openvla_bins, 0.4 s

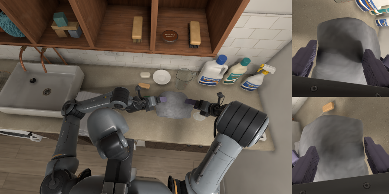R 266 41 833, -55 -16 82, 74 37 57, 80. L 75 23 844, 64 -7 76, 73 -24 -64, 80. Base. Camera 1026, 0 -44 -90

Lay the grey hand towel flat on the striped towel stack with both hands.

128 128 128 128 128 128 209 128 128 128 128 128 128 209 126 141 128
